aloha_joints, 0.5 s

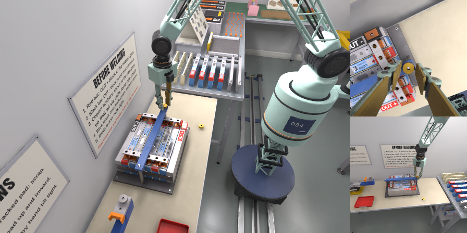R joints 74 41 106 0 33 -131, 240 -727 181, 0 0 -100, -84 54 0, 39. Torso joints 224. Camera 1043 -472 904, -70 -17 -70, -24 97 0
[1.289, 0.723, 1.844, -0.001, 0.577, -2.294, 0.22, 0.224]

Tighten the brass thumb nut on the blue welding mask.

[1.289, 0.723, 1.843, -0.002, 0.577, -2.641, 0.00, 0.224]
